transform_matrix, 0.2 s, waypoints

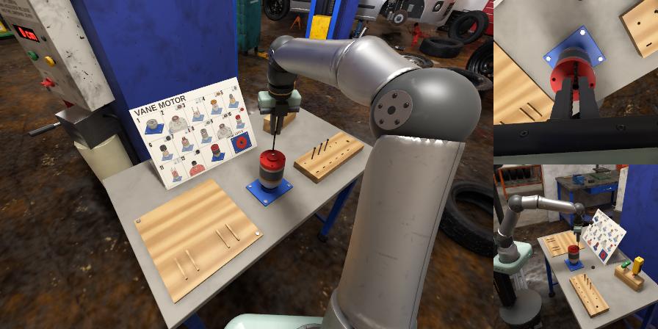R 580 86 229, -1 1 -100, 16 -99 -1, 7. Base. Head 2 45. Camera 14 153 645, 70 3 -71, 4 -100 0
matrix: 0.987 0.163 -0.008 0.580 0.164 -0.986 0.008 0.086 -0.006 -0.010 -1.000 0.229; gripper: 0.007
base: 0.000 0.000 0.000
head: 0.038 0.788

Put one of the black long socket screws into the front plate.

matrix: 0.987 0.163 -0.008 0.579 0.163 -0.987 0.008 0.086 -0.006 -0.009 -1.000 0.207; gripper: 0.000
head: 0.035 0.789
